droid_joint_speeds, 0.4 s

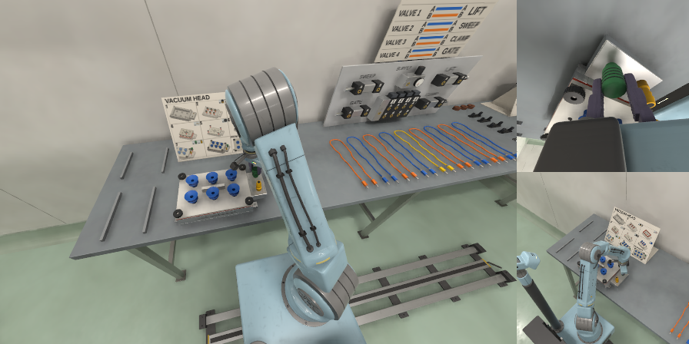R joints -32 31 -28 112 8 49 23, 514 87 75, 0 0 -100, -70 -71 0, 28. Torso joints 499. Base. Camera 17 168 624, 65 -14 -75, -21 -98 0

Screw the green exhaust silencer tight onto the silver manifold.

[-0.39, 0.19, -0.65, -0.01, 0.46, 0.22, 1.51, 0.74, 0.001, 0.000, 0.000, 0.000]
